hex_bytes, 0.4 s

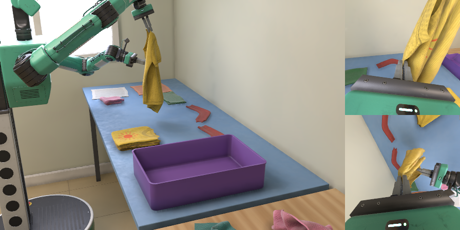R -124 229 1967, 34 94 3, -94 34 -8, 3. L -150 423 2023, 96 28 -9, -10 0 -100, 3. Base. Camera 740, -1 34 94, 100 2 0

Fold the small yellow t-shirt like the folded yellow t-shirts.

80E7FA8037FE7F87DFFB882A7B67D27817B5846F29800800800
